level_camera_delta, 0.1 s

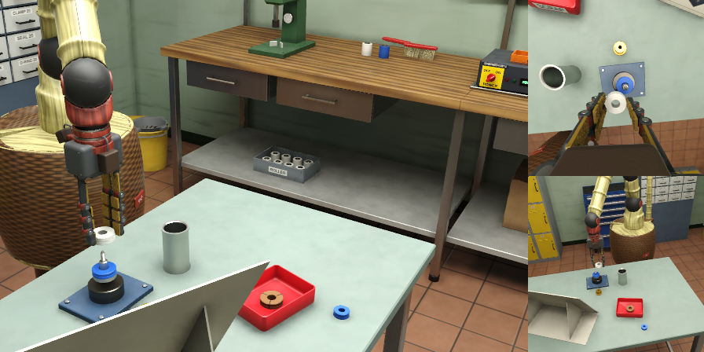R -287 567 987, 0 100 0, -57 0 -82, 42. Camera 704, 1 42 91, 100 -2 0

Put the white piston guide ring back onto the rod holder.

R505489472500500500491
